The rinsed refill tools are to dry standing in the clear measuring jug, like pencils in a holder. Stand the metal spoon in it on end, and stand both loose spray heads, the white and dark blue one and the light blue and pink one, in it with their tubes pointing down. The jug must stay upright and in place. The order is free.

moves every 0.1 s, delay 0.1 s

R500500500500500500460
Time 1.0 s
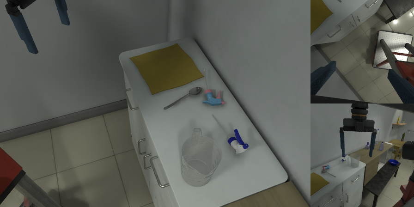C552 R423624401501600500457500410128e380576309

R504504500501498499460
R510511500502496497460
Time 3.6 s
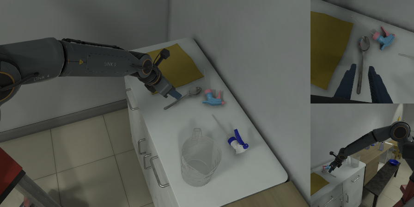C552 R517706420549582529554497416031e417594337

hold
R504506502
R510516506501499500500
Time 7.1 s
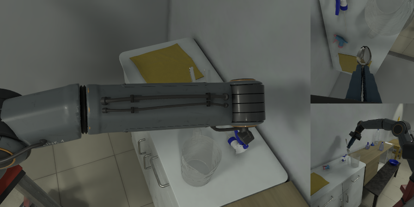C552 R529654364485573566406510469006e436596301

R501505479506505509500
R500509493
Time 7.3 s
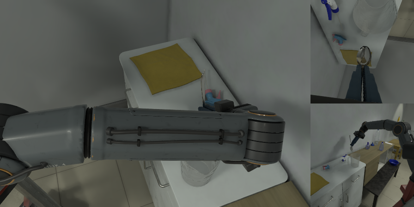C552 R529653357482567573403501475006e437597299

R500505496501501501500
R500501500
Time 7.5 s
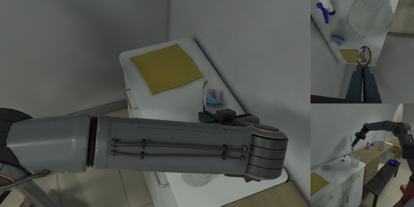C552 R529655356482565573403500476006e438597298

R500500500500500500500
R499503500499499499500
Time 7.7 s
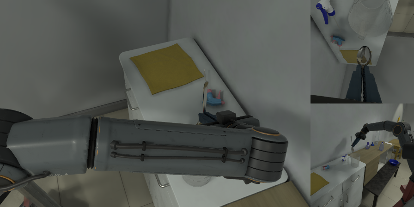C552 R529655356482565574403500477006e438597298

R497520496494497497500
R495537493489495495500
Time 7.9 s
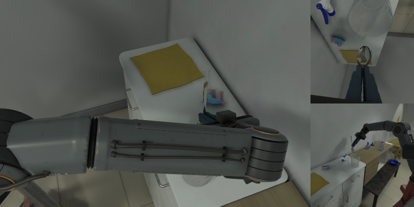C552 R529656356482566573403501475006e437597298

R495546492487494495500
R496547491488495496500
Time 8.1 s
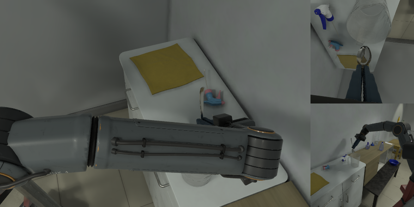C552 R528663355482571568404502473006e437597299

R498546493
R500545495497499499500
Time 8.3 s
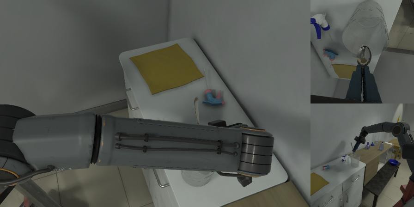C552 R527675352481578560405502468006e439598301

R502544496
R502540497
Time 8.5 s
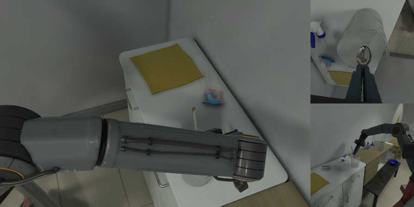C552 R527685352481579559405502468006e441600301

R501534497
R501529497
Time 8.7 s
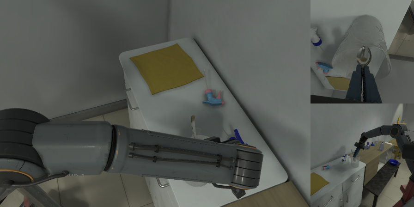C552 R528693351481579559405502468006e443602301

R500522498
R501516498
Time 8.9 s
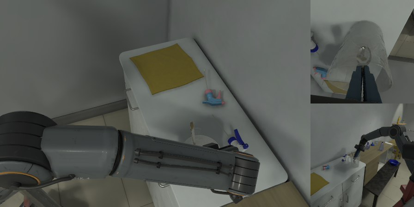C552 R528698351481579559405502468006e445603301

R500510499
R500507499
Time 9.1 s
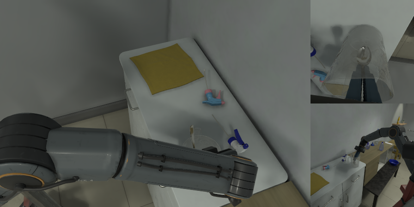C552 R528702350481579559405502468006e445604301

R500503500
hold
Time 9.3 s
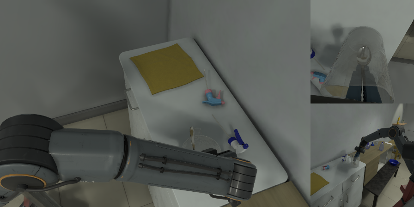C552 R528703350481579559405502468006e446604301

hold
hold
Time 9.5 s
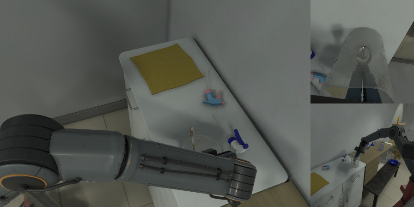C552 R528703350481579559405502468006e446604301

R500500500500500500513
hold
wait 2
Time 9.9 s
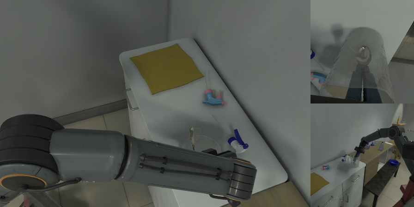C552 R528703350482579559405502468008e446604301

hold
hold
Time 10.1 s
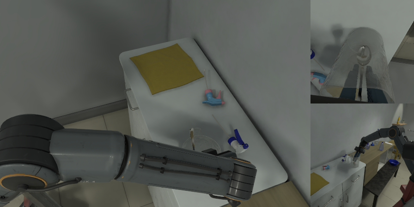C552 R528703350481579559405502468019e446604301

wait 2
R502492494
R504482488
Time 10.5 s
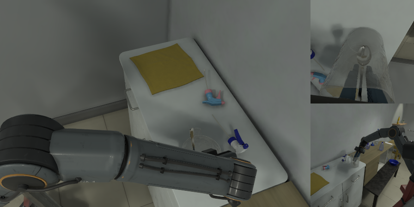C552 R528702350481579559405502468019e446604300

R507466480
R509455479
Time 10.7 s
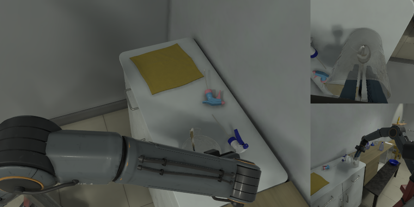C552 R530696346482579558405502468019e444603299

R511450496501499499500
R512455522501498498500
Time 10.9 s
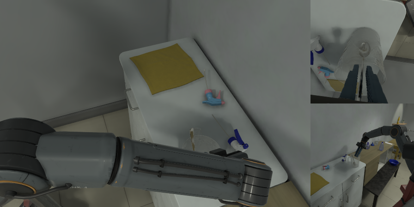C552 R532685343482579559405503468019e443602297

R512471545501498497500
R512487558502498497527
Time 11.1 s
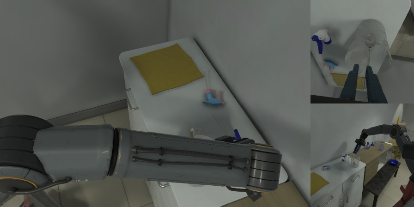C552 R534678349483579559406504466019e443602299

R511500565502498498500
R510505567503499498500
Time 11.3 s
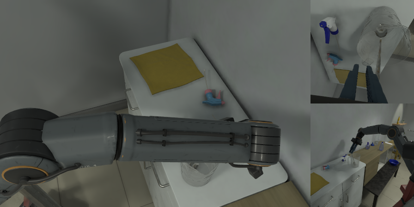C552 R536677362483579559407506465019e445604304

R509509566503501498500
R510513563504503498500
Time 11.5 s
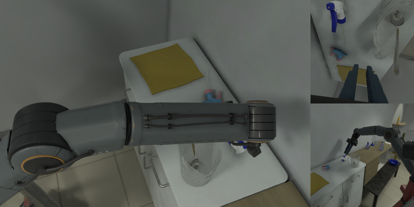C552 R539678376483578560407508464031e448608310

R512517563505506499500
R515524560505509501500
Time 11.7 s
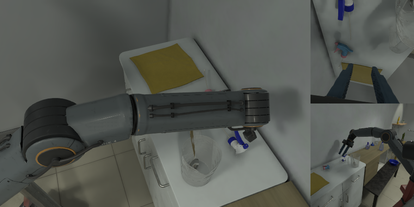C552 R542682392487576563406510468046e451614318

R518531556505511502500
R520538551505513503500
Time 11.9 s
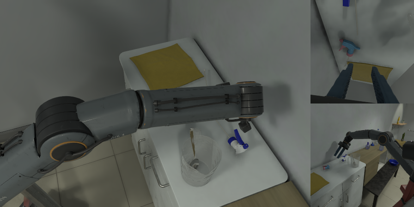C552 R545688404490574566404509475046e454620323

R518542546504512503500
R513542541503510502500
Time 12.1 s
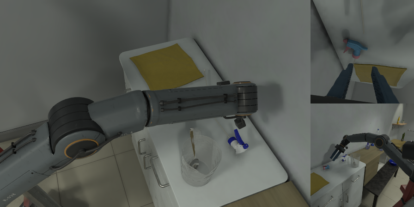C552 R549697414494572569402507484046e457627327

R507535531
R502523520501503500500
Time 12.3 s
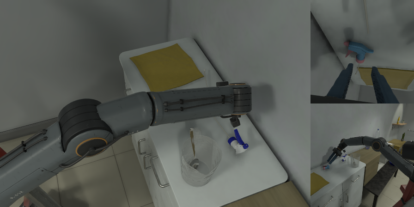C552 R551703420496572570401506488046e458630330

R500511509
hold
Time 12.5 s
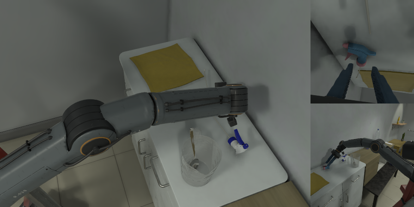C552 R551707424496571570401506489046e459634333

hold
hold
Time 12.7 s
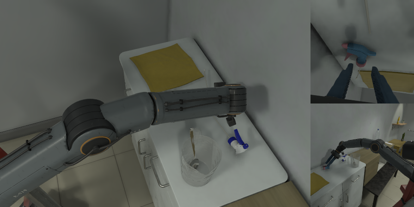C552 R551707424497571570401506489046e459633333

R501509508
R502517517499500499500
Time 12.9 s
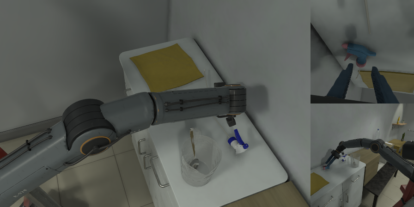C552 R551708424497571570401506489046e460634333

R501521520
R501516516
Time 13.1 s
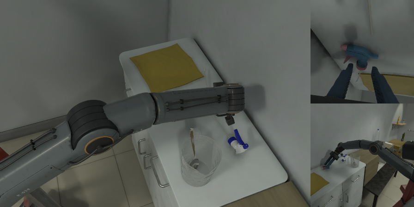C552 R551712428497572570401507489046e460637335

R500514513
R499510510500500500460
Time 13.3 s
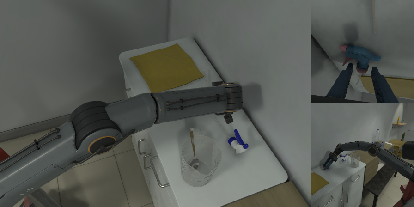C552 R552715431497572569401507489046e461641337

R500506507500500500460
R500504504500500500460
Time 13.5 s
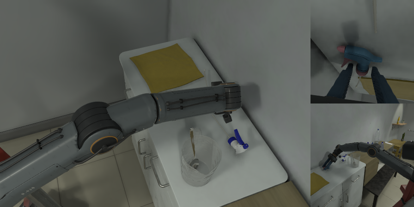C552 R551717433497572569401507489046e461643338

R500502502500500500460
R500501501500500500490
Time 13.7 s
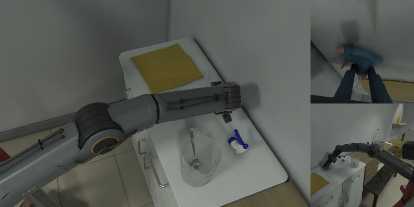C552 R552718434497572569401507489030e462644339

R500501500500500500490
R500500500500500500490
hold
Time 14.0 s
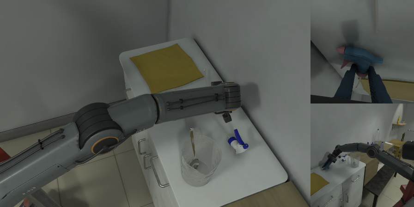C552 R552718434497572569401507489030e462644339

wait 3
R500491500
R498481497500498498500
